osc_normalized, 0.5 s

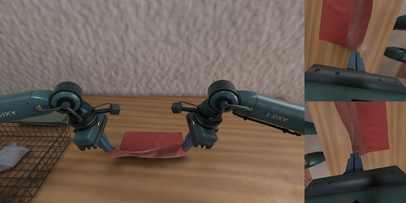R 398 -112 946, 7 25 -97, 100 0 7, 2. L 393 148 943, 5 -25 -97, -100 0 -5, 2. Base. Head 0 34. Camera 118 0 1313, 83 0 -56, 0 -100 0

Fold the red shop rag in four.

[-0.028, 0.001, -0.022, -0.002, 0.017, 0.003, 1.00, -0.030, 0.000, -0.027, 0.000, 0.015, -0.002, 0.96, 0.000, 0.000, 0.000, 0.000, 0.000]
